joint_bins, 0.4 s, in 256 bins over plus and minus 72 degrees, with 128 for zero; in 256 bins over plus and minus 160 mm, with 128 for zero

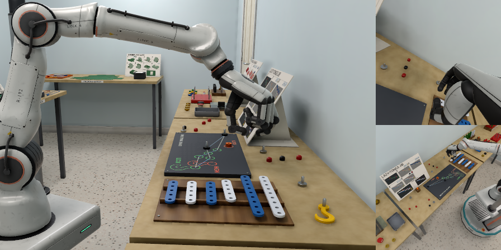R joints -35 7 93 -34 52 18, 600 332 115, 3 0 -100, 98 21 2, 11, tips 24 43 154, 25 88 157, 9 61 105, -14 57 94, -30 55 85. Torso joints 300. Base. Camera 817 -594 372, -40 89 -24, 91 41 1

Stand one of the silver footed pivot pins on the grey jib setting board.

134 136 123 137 121 119 13 127 130 129 127 130 129 128 128 128 128 128 128 128 128 129 128 128 128 128
